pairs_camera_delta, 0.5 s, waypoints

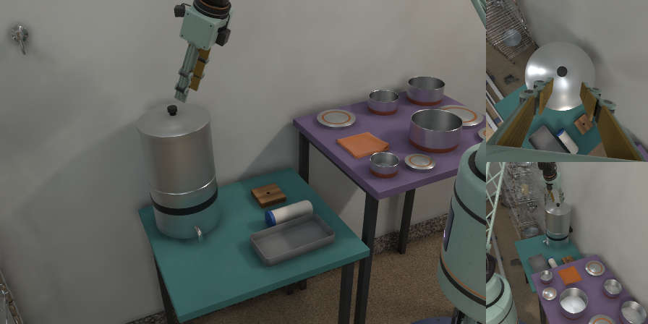R -150 -205 1334, -30 69 66, 38 -55 74, 60. Base. Camera 983, -6 -85 -53

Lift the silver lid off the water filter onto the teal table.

position x=-11 y=-1 z=-5 rotation rx=-2.1 ry=+1.3 rz=+3.2 | base forward=+0 left=+0 turn_left=+0.0
